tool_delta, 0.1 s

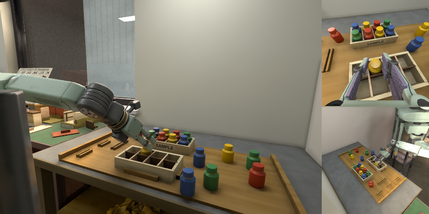R -50 221 557, 44 66 61, 81 0 -59, 35. Base. Camera 310, 0 17 99, 100 -2 0

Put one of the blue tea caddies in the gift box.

R503500497 B500500500
